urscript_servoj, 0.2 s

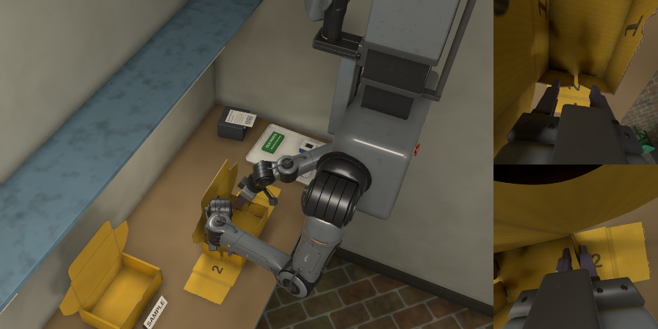R joints 0 17 -43 91 10 -63 39, 422 -104 58, 40 0 -92, -3 -100 -1, 20. L joints 1 2 -12 88 -54 -88 -24, 388 122 82, 0 0 -100, -100 -1 0, 58. Torso joints 626. Base. Camera -88 1005 1603, 27 -61 -74, -91 -42 2
servoj([0.0048, 0.2952, -0.7519, 1.5948, 0.1664, -1.0972, 0.6781]) # right
rq_move(200) # right
servoj([0.0211, 0.0334, -0.2133, 1.5348, -0.9373, -1.5282, -0.4140]) # left
rq_move(96) # left
set_torso([0.626])
set_base([0.000, 0.000, 0.0000])

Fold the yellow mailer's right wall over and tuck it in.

servoj([-0.1335, 0.3299, -0.5255, 1.7697, -0.1095, -1.0523, 0.6555]) # right
rq_move(254) # right
servoj([0.0181, 0.0492, -0.2332, 1.5324, -0.9260, -1.5139, -0.4030]) # left
rq_move(97) # left
